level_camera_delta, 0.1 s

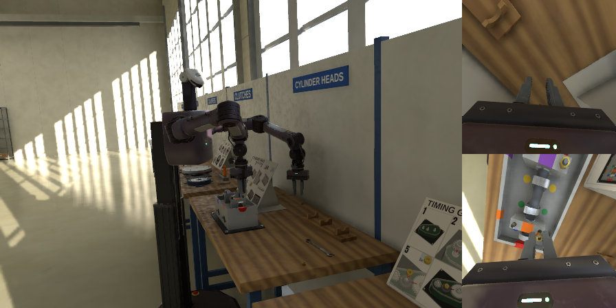R 32 407 1611, -1 100 0, 78 0 62, 12. L 333 465 1737, -1 100 0, -90 -1 44, 26. Base. Camera 579, -1 13 99, 100 6 0

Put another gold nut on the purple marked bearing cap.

R500499499500500500488 L517507518501448499500 B500500500
